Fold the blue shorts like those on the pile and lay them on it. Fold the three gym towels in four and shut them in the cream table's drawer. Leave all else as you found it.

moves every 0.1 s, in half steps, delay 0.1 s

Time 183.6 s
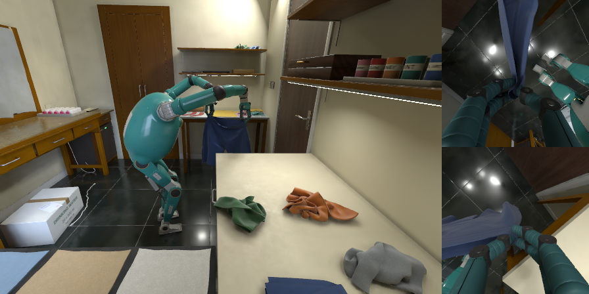C521 R554588630516599500579487440000t500494646i512501646m488505647e499532570 L481588672501600504434503425000t500505646i512492646m488493648e439521732

R526502502497478497500 L498504434498480500500e528488451
R524504504499478498500 L498504434498478501500
R524502504499478496500 L500502434498478500500
R524502502499478496500 L500504432498478500500
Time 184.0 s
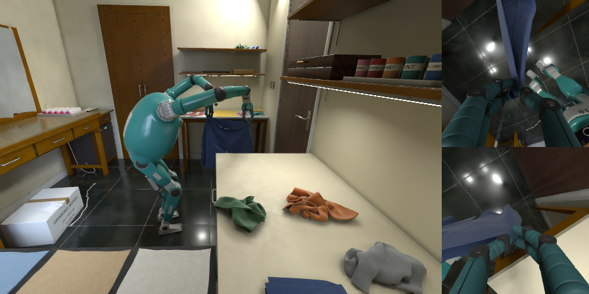C521 R559589630517598501587485453000t500494646i512501646m488504646e500534573 L480589658500600503447502415000t500505646i512492646m488493648e445518722

R522502503499478498500 L498504432498478500500
R522504503499478498500 L500504432498478500500
R522504503499478498500 L500504432498480500500e519492441
R524504504499478498500 L498504432498480500500e515490440
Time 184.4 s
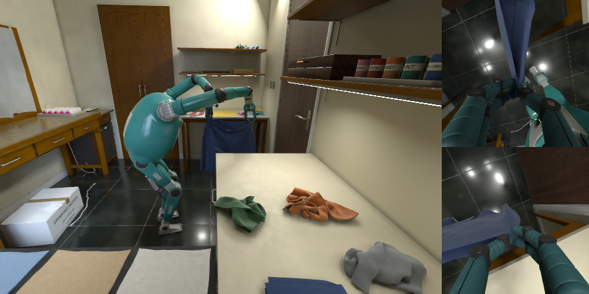C521 R564590631519598503594483471000t500494646i512501646m488504646e501536575 L481590642501600501464501407000t500505646i512492646m488493648e450517710

R524502504499478498500 L496504433498478500500e514494442
R520500501499484498500 L496502450498484500500e510498457
L494502476500494502500e505500481
Le499498494
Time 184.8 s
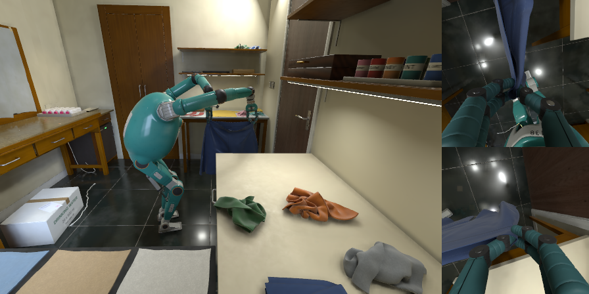C521 R568591632519598504597482485000t500493646i512501646m488504646e501538579 L481590630502600500476501403000t500505646i512491646m488493648e453516698

hold
hold
hold
B501500500
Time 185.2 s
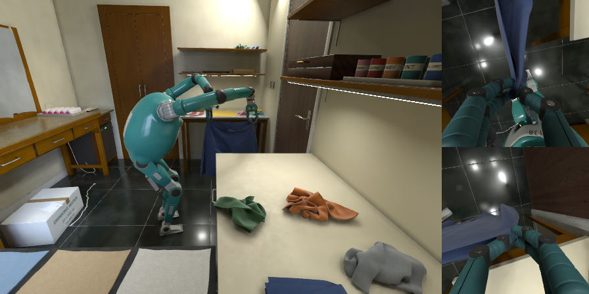C521 R568591632519598504597482485000t500493646i512501646m488504646e501539579 L481590630502600500477501403000t500505646i512491646m488493648e453516698

B509497500
B521493500
R513504499500502498500 B535488499
B546484499
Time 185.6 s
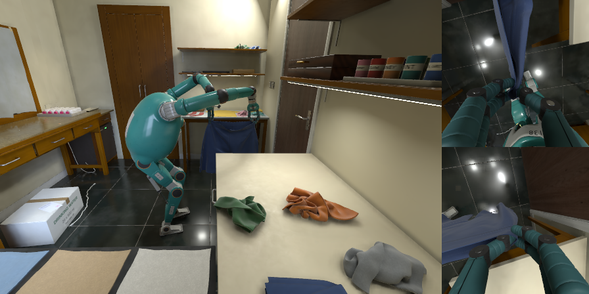C521 R571590632520598504597481485000t500493647i512501646m488504646e506538579 L484590630502600500477501403000t500505646i512491646m488493648e457516698

B553482499
B556481500
B555481500
B549483500
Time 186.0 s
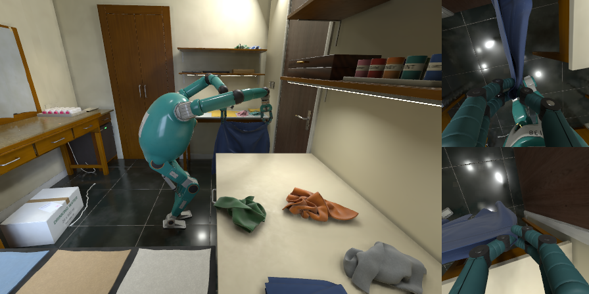C521 R599591631519598504597481485000t500493646i512501646m488504646e529538578 L512590630502600500477501403000t500505646i512491646m488493648e480516698

B541486499
B529490499
B515495500
hold
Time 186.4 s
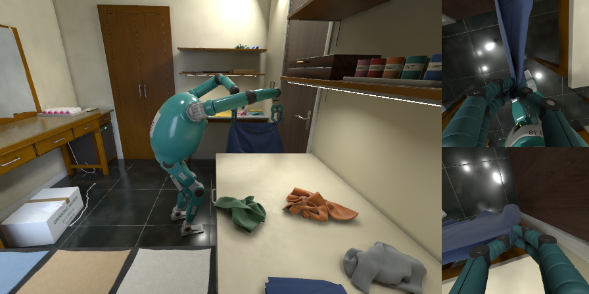C521 R617592631519598504597482485000t500493646i512501646m488504646e548538578 L530591630501600500476501403000t500505646i512491646m488493648e500516697

hold
hold
hold
hold
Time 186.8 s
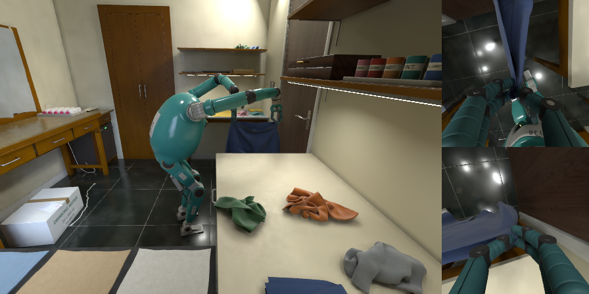C521 R615591631520598504597481485000t500493646i512501646m488504646e549538578 L529590630502600500476501403000t500505646i512491646m488493648e501516697

hold
hold
R498500500500500500500 L498500500500500498500
R500500500 L500500500
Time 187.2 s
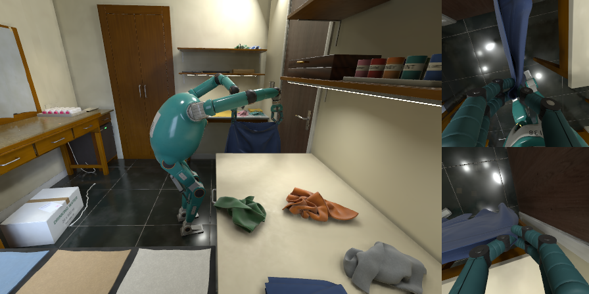C521 R616591631519598504597481485000t500493646i512501646m488504646e549538578 L529590630502600500477501403000t500505646i512491646m488493648e501516697

E493500
E471500
E444500
E426500
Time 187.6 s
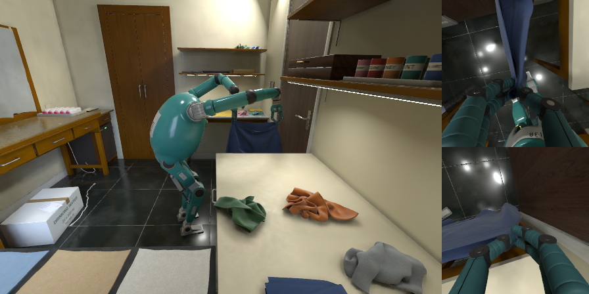C521 R616591631519598504597482486000t500494646i512501646m488504646e549538578 L530590630503600501477501403000t500505646i512491646m488493648e501515697

E430500
E453500
hold
hold
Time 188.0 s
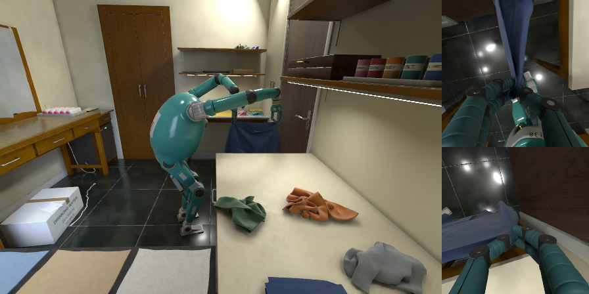C521 R616591631519598504597482486000t500494646i512501646m488504646e549538578 L530590630503600501477501403000t500505646i512491646m488493648e501515697

hold
hold
hold
hold
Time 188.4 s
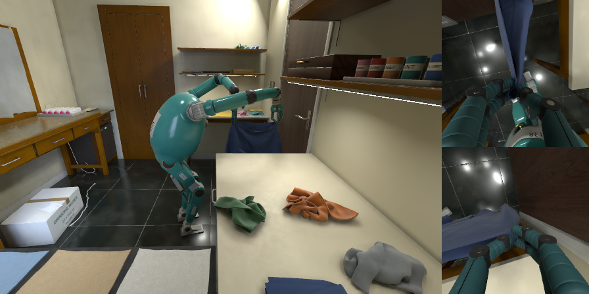C521 R616591631519598504597482486000t500494646i512501646m488504646e549538578 L530590630503600501477501403000t500505646i512491646m488493648e501515697

hold
hold
hold
hold
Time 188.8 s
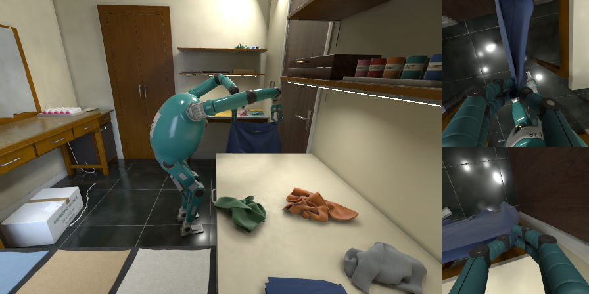C521 R616591631519598504597482486000t500494646i512501646m488504646e549538578 L530590630503600501477501403000t500505646i512491646m488493648e501515697

hold
hold
R512512501502502496500 L500514498
R522526499501502492500 L506530499
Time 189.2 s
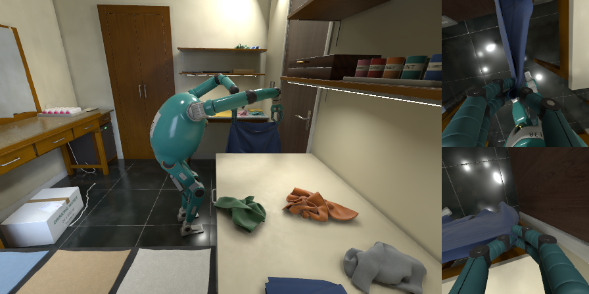C521 R616591631519598504597481486000t500494646i512501646m488504646e549538578 L530591630503600501477501403000t500505646i512491646m488493648e501515697

R528532499501504492500 L508538499
R528528499503504492500 L506534499
R520516500 L498520498
R512504499502502496500 L492508499
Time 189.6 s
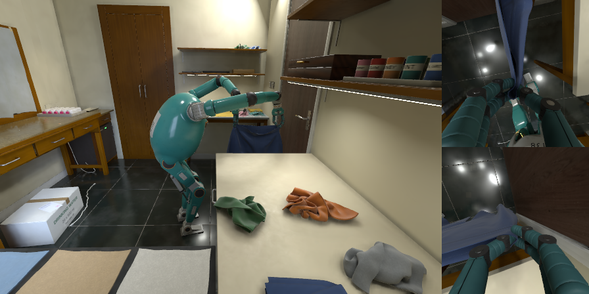C521 R620597631523597505596478484000t500493646i512501646m488504646e550542579 L533597630503600501477501403000t500505646i512491646m488493648e503519697

hold
hold
hold
hold
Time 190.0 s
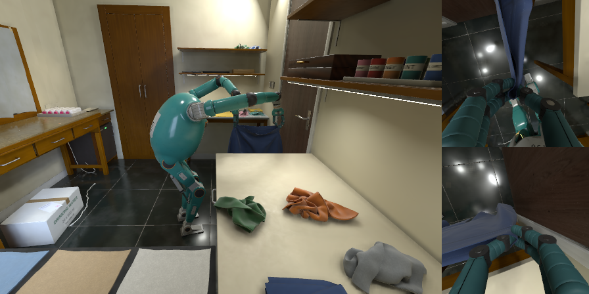C521 R620598631524597505596477484000t500493647i512501646m488504646e550542579 L533598630504600500477501403000t500505646i512491646m488493648e503520697

B499499500
B499497500
B499496500
B499497500
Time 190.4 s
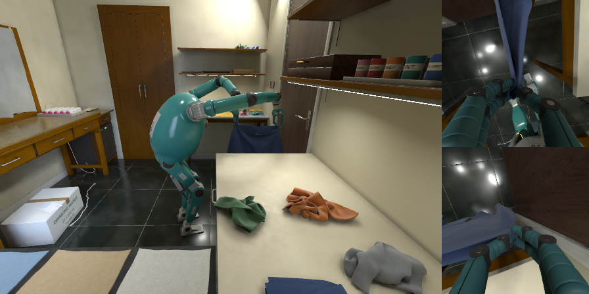C521 R620598631524597505596477485000t500493647i512501646m488504646e550542578 L533598629504600500477501403000t500505646i512491646m488493648e503520696

hold
R506496499 L488502499 B499499500
B499498500
B499497500
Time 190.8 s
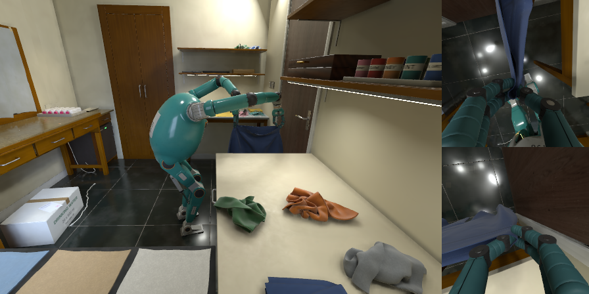C521 R620598630524597505596477485000t500493646i512501646m488504646e550542577 L533598629504600500477501403000t500505646i512491646m488493648e503520695

B499496500
B499495500
B498494500
B498494500
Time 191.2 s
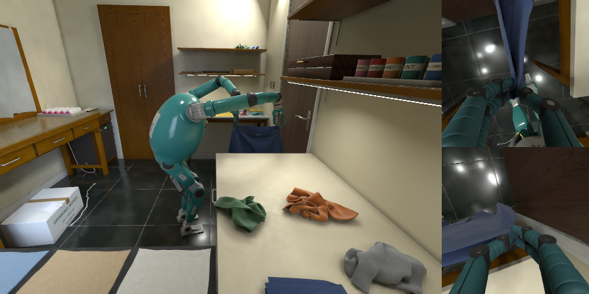C521 R620598628524597505596477485000t500493647i512501646m488504646e550542575 L533598627504600500477501403000t500505646i512491646m488493648e503520693

B498493500
B498493500
B497492500
B497491500
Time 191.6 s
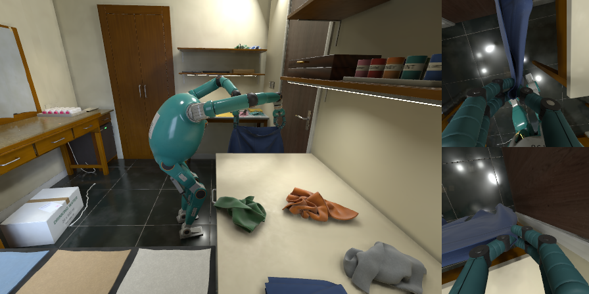C521 R620598625524597505596477485000t500493647i512501646m488504646e550542572 L533598623504600500477501403000t500505646i512491646m488493648e503520690

B497491500
B497491500
B497490500
B497490500
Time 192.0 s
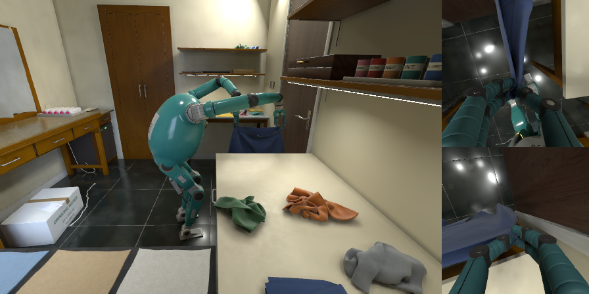C521 R620598620524597505596477485000t500493647i512501646m488504646e550542568 L533598619504600500477501403000t500505646i512491646m488493648e503520686

B496490500
B496490500
B497490500
B497490500
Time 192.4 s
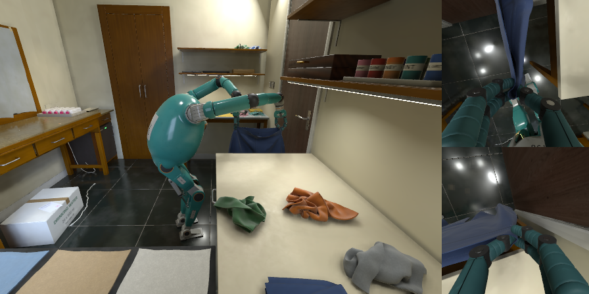C521 R620598616524597505596477485000t500493647i512501646m488504646e550542563 L533598614504600500477501403000t500505646i512491646m488493648e503520681

B497490500
B497490500
B497490500
B497491500
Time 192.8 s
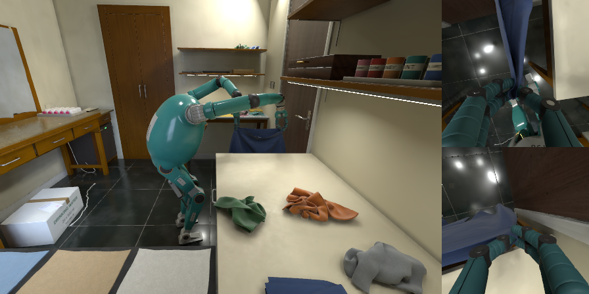C521 R620598611524597505596477484000t500493647i512501646m488504646e551542559 L534598610504600500477501403000t500505646i512491646m488493648e504520677

B497492500
B497492500
B497492500
B498493500
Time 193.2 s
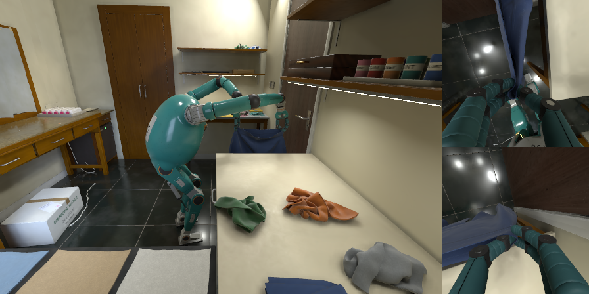C521 R620598607524597505596477485000t500493647i512501646m488504646e550542555 L533598606504600500477501403000t500505646i512491646m488493648e504520673

B498494500
B498495500
B499496500
B499497500
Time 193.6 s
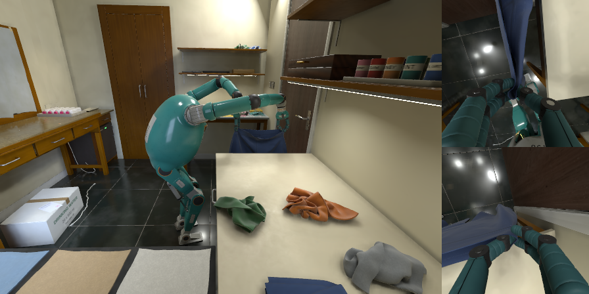C521 R620598604524597505596477485000t500493647i512501646m488504646e550542552 L533598603504600500477501403000t500505646i512491646m488493648e504520670

B499497500
hold
B500499500
hold
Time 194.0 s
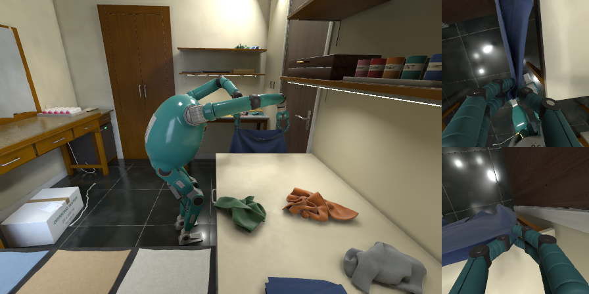C521 R620598603524597505596477484000t500493647i512501646m488504646e551542550 L534598602504600501477501403000t500505646i512491646m488493648e504520669

hold
hold
R500500500500500500500 L500500500500500498500
hold
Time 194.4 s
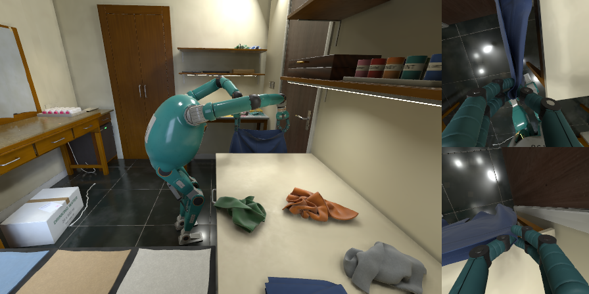C521 R620598603524597505596477485000t500493646i512501646m488504646e551542550 L534598602504600500477501403000t500505646i512491646m488493648e504520668

hold
hold
hold
hold
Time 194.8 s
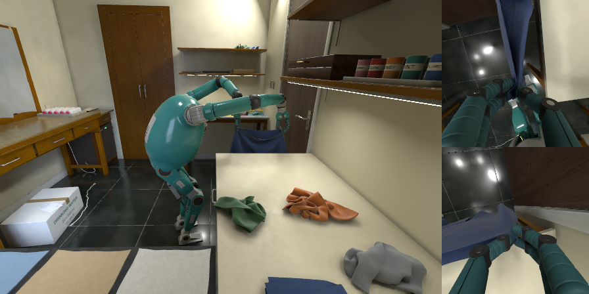C521 R620599603524597505596477485000t500494646i512501646m488504646e551543550 L534598602505600500478502402000t500505646i512491646m488493648e503519669

hold
hold
hold
hold
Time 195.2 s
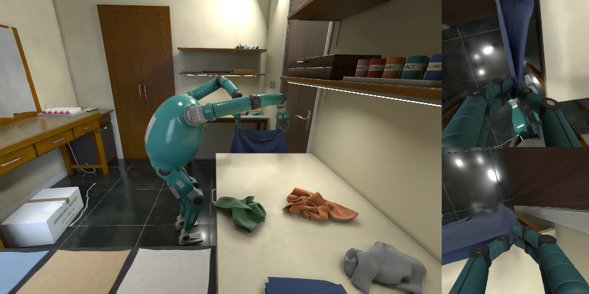C521 R620599603524597505596477485000t500494646i512501646m488504646e551543550 L534598602505600500478502402000t500505646i512491646m488493648e503519669

R500500500500500500500 L500500500500500498500
hold
hold
hold
